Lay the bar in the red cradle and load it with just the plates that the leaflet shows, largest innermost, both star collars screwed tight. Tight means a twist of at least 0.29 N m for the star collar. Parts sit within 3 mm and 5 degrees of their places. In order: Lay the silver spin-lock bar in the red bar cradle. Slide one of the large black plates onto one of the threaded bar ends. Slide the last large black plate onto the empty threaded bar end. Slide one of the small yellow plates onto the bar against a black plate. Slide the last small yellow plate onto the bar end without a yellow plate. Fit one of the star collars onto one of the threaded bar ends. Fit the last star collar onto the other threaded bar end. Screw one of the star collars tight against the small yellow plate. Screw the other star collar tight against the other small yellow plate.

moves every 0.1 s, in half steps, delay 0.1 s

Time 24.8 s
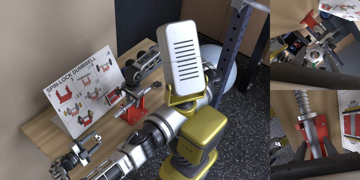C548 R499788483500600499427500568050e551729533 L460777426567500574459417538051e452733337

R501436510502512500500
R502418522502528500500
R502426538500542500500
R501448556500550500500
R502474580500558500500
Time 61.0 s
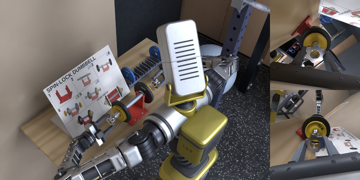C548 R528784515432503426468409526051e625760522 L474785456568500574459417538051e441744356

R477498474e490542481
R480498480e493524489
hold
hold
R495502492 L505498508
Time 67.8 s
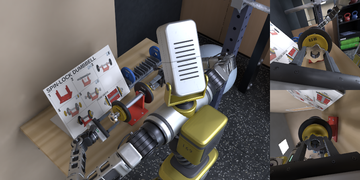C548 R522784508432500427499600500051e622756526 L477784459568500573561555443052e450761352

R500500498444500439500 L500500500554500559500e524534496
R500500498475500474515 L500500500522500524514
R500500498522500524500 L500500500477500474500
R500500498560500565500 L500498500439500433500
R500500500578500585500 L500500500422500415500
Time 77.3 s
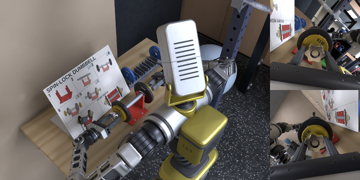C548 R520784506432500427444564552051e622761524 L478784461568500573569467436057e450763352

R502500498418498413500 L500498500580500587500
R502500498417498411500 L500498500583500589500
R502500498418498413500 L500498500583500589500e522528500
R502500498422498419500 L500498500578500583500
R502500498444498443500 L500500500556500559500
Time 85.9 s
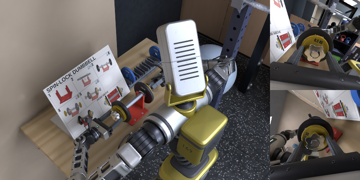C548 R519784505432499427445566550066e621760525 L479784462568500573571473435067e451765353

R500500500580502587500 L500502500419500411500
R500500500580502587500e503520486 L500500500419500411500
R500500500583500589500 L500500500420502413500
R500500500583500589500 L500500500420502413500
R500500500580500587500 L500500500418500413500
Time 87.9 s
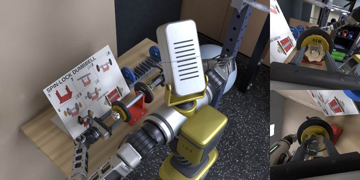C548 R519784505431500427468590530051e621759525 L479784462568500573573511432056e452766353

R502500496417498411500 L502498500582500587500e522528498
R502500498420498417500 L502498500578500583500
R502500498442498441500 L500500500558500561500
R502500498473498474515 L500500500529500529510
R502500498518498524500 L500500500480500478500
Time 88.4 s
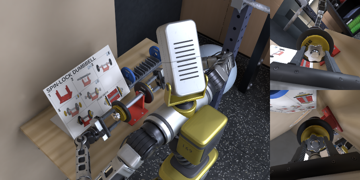C548 R519785505432500427533589470056e620755528 L479784462568500573537586465057e458773353

R500498500558500565500 L502500500439500433500
R500500500576500585500 L500500500422500415500e474466500
R500500498581500589500 L500500500420500413500
R500500500581500589500 L498500500420500413500
R500500500581502589500e503514492 L500500500419500411500
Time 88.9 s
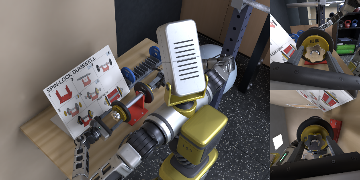C548 R519784504432499427471592526066e621758526 L479784462568500573572518433066e453768353

R500500500581502589500 L500500500417500411500
R500498500582500587500 L500500500418500413500
R500500500582500587500 L500500500420500413500
R500500500581500589500 L500500500419500411500
R500500500581500589500 L500500500419500411500e483474508
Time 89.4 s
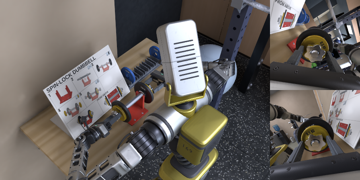C548 R519784505432500427427505568066e622763523 L479784462568500573543419460066e449761354

R500500500581500589500 L500500500420500413500
R500500500580500587500 L500500500420502413500
R500500500576500583500e498528480 L500500500422502417500
R500500500554500559500 L500500500444500439500
R500500500522500524460 L500500500473500472460
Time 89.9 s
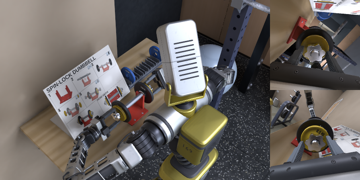C548 R519784505432499427462415536066e621772517 L479784463568500573468410529066e445756356

R500500500477500474460 L500500500520500522460
R500500498437500434460 L500500500560500565460
R500500500422500415500 L500500500578500585490
R498500500420500413500 L500500500583500589490
R498500500420500413460 L500500500583500589490
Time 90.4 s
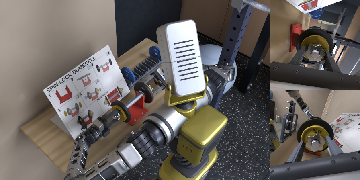C548 R519784505432500427434458562057e622769519 L479784463568500573508401492056e446758355

R500502498419500411490e498468522 L500500500580498587500e512516495
R500502498419498411490 L500500500580500587500
R500502498419498411490 L500498500583500589500
R502502498417498411500 L500498500583500589500
R502502498417498411500 L500498500582500587500
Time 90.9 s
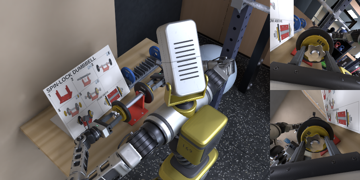C548 R518784505432499427449572547057e621760525 L480784463568500573571478434056e451765353

R502502498419498411500 L500498500582500587500
R502502496420498413500 L500498500582500587500e520524498
R502500496418498413500 L500498500580500587500
R502500496422498417500 L500500500576500583500
R502500498444498441500 L500500500558500561500
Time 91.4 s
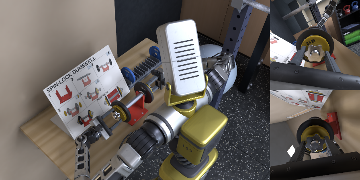C548 R518784504431500427517597484057e620756527 L480784463568500573552570451056e455770353

R502500498471498471500 L500500500533500535500
R502500498487498489500 L500500500513500515500
hold
hold
R502500498529500533510 L500500500469500467510
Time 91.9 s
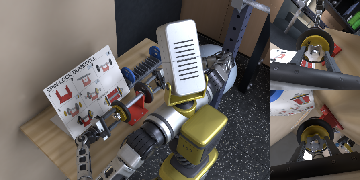C548 R518785504432500427537586465057e620755528 L480784463568500573534589469056e458774353

R504500498561500567509 L500500500437500432500e476472498
R502498500572500580500e505510493 L500498500424500419500
R500498500572500580500 L500500498424500417500
R498498500572500580500 L500500498424500417500
R500500500574500577500 L500500500424500419500
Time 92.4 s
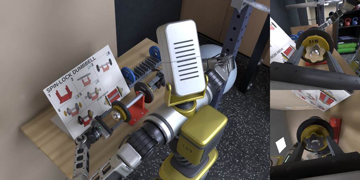C548 R518784504432499427479596519066e621758526 L480784463568500573571523434066e453768353

R500500500572500578500 L500500500424500419500
R500500500572500578500 L500500500424500417500
R500500500572500578500e501516490 L498500500424500417500
R500500500572500578500 L498500500424500419500
R500500500572500580500 L500500500424500419500
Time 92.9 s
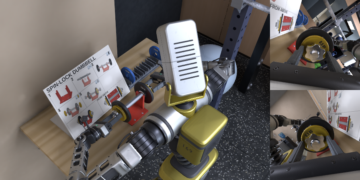C548 R519784504432500427429528565066e621762523 L480784463568500573550427453066e449762354

R500502500572500580500 L502500500424500419500e485478507
R500500500572500578500 L500500500424500419500
R500500500567502572500 L500500500429500424500
R500500500543502546500 L500500500455500452500
R500500498509500511460 L500500500491500487460
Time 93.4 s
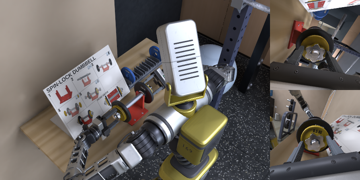C548 R519784504432499427442439554066e622769518 L480784463568500573483403516066e445757356

R500500500471498469460e499482514 L500500500529500531460
R500500500444498437460 L500500500561500567460
R500502500431498424490 L500500500574500581490
R500502498428498420490 L500500500576500583490e510514495
R502502498428498420490 L500500500576500583490
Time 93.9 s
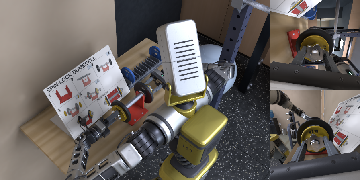C548 R518784504432499427427502568051e621765522 L480784463568500573534411468051e447760355

R502502498428498420500 L500500500576500583500
R502502498428498420500 L500500500576500583500
R502502498428498420500 L500500500576500581500
R502502498426496421500 L500500500576500581500
R502502498426496423500 L500498500576500581500e516520497
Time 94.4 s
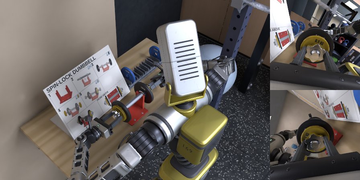C548 R518784504431500428462585536051e621759525 L480784463568500573573496432051e452767354

R502500498426496423500 L500498500576500581500
R502500498426498423500 L500498500578500583500
R502500496426498423500 L500498500578500583500
R502500498431498428500 L500498500571500576500e522526500
R502500498456498456500 L500500500545500546500
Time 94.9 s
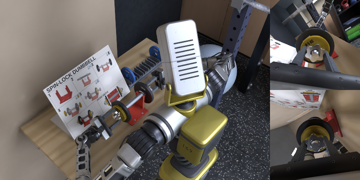C548 R518784504431501427525594478051e620756527 L480784463568500573545579458051e456772353

R502500498487498491515 L500500500513500513515
R502500498527498534500 L500500500486500483500
R502498498561498569500e502510496 L500500500468500463500
R500498500576500585500 L500500500460500456500
R500500500579500587500 L500500500457500454500
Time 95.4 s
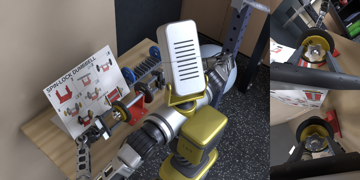C548 R518784504432500427497600503066e620757527 L480784463568500573551572453066e456772353

R500500500578500585500 L502498500457500454500
R500500500578500585500 L500500500457500454500
R500500500579500587500 L500500500460500456500
R500500500579500587500e503516488 L500500500460500456500e484480502
R500500500578500585500 L500500500458500456500
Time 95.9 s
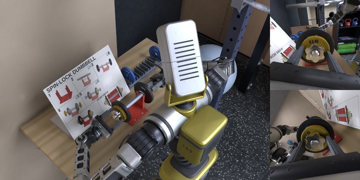C548 R518784504432500427437552558066e621762524 L480784463568500573571527435066e454769353

R500500500574500579500 L500500500460500458500
R500500500545500550500 L500500500475500474500
R500500500511500513460 L500500500495500494460
R500500500471500469460 L500502500516500517460
R498500500439500433460 L500500500531500533460
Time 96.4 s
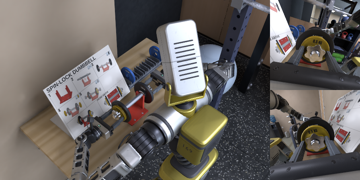C548 R518784504432499427427505568051e621765522 L480784463568500573573501432052e452766354

R500500498424500419490 L500500500538500541490
R500500498424500417490 L500500500540500542490
R500500498424498417490 L500500500540500542490
R500500498422498417500 L500500500538500543490
R500500498422498417500 L500500500538500543500
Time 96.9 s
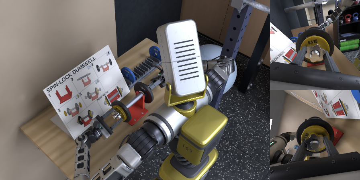C548 R518784504432500427460584537051e621760525 L480784463568500573565547440051e454770353

R502500498424498419500 L500500500538500541500e508510501
R502500498433498428500 L500500500536500539500
R500500498442500439490 L500500500531500535490
R500500500455500452490 L500500502527500528490
R500502500467500465490 L498500502520500520490
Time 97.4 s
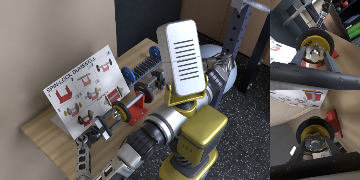C548 R518784503432500427521596480057e620756527 L480784463568500573545579459054e457773353

R500502500480500480490 L498500502511500513490
R500500500491500493490
R500500500498500498490
R500502500500500500490
R500502500500500500490
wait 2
R500502500529500531514e498498502 L500498500469500467513
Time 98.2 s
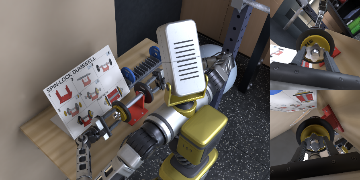C548 R518784503432500427530591472052e620756528 L480785463568500573541583463053e457774353

R500502500558500563500 L500498500435500432500
R498500502569500576500 L500500500422500417500
R500500500569500574500 L502500500422500415500
R500498500567500574500 L500502500422500415500
R500500500563500568500 L500502500428500422500e478472504
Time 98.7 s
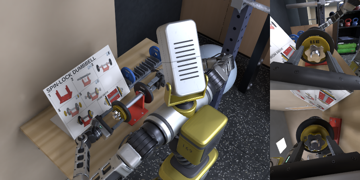C548 R518785503432500427481597518066e620758527 L480784464568500573572521434066e453768354

R500500500540500544500 L500502500455500452500
R500500498511500511460 L500500500489500487460
R500500498478500476460 L500500500529500529460
R500500500455500452460 L500500500556500561460
R500498500453500450460 L500500500558500565490
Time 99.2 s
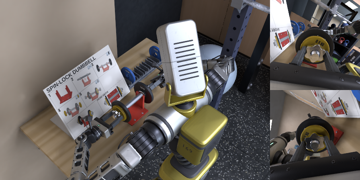C548 R518785503432500427458582539052e620760525 L480784464568499573572483433051e451765354

R498496502458500456490 L500506500550500558490
R496496502466500463490 L500504500543500546490
R496496504473502472490 L500500502531500533490
R495498507484504483490 L500500502518502518490
R495496507493502495490 L500500502507500507490
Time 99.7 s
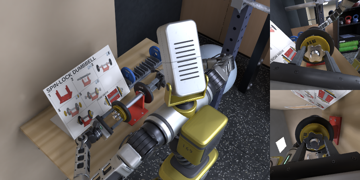C548 R518785502433500426489599510051e620758527 L480784463568500573567541438053e454770354

R495498507498502498490 L500500502500500502490
L500500500500500500490
hold
hold
R495498507487504487500 L500500502509500509500
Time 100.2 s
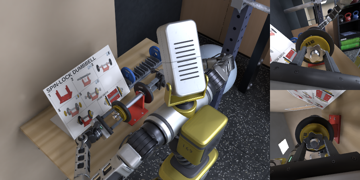C548 R518785502433500426492599507051e620758527 L481784463568500573565545439052e454770353

R495498507475502474500 L500500502518500518500
R495498507473502472500 L500502502520500522500
R493498507475504474500 L498504502520500522500
R493498509482504482500 L498506504514500517500
R491498509 L496508504
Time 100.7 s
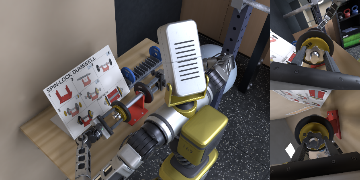C548 R519785502433500426507600493052e620757527 L481783463568499573560557445053e455771353

hold
hold
R491500509491504491526 L496508504507498509525
hold
R491500509
hold
